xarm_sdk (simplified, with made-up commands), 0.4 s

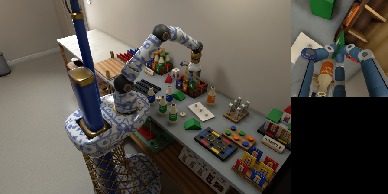R 582 -63 138, -3 0 -100, 100 0 -3, 0, tips 0 -11 146, 6 4 146, -5 4 146. Base. Camera -421 -855 947, 47 64 -60, 79 -62 -4
arm.set_servo_cartesian([582.5, -63.0, 138.0, -178.4, 0.1, 89.9])
arm.set_gripper_position(2)
arm.move_thumb(0.0, -11.2, 146.5)
arm.move_index(5.9, 3.7, 146.2)
arm.move_middle(-5.1, 3.7, 146.2)
base.move(0.0, 0.0, 0.0)

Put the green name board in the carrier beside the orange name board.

arm.set_servo_cartesian([581.9, -61.8, 134.2, -178.3, 1.9, 89.1])
arm.set_gripper_position(0)
arm.move_thumb(0.0, 1.6, 140.0)
arm.move_index(-9.3, -5.3, 135.5)
arm.move_middle(10.9, -6.0, 135.5)
base.move(0.0, -0.1, 0.0)
